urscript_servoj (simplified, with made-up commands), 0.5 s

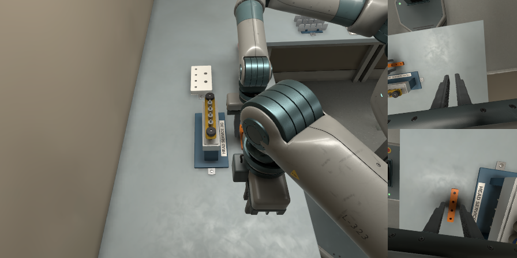R joints 99 22 -101 111 -85 80 -1, 522 -35 34, 0 0 -100, 100 0 0, 40. L joints 122 48 -102 102 113 -97 53, 564 286 240, 0 -1 -100, 0 100 -1, 16. Torso joints 552. Base. Camera 647 477 729, 5 -61 -79, -100 -1 -5
right: servoj([1.7362, 0.3754, -1.7561, 1.9419, -1.4782, 1.4013, -0.0224])
right: rq_move(176)
left: servoj([2.1331, 0.8358, -1.7868, 1.7863, 1.9760, -1.6881, 0.9325])
left: rq_move(224)
set_torso([0.552])
set_base([0.000, 0.000, 0.0000])

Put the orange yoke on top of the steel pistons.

right: servoj([1.7061, 0.3721, -1.7735, 1.9401, -1.5142, 1.3839, -0.0167])
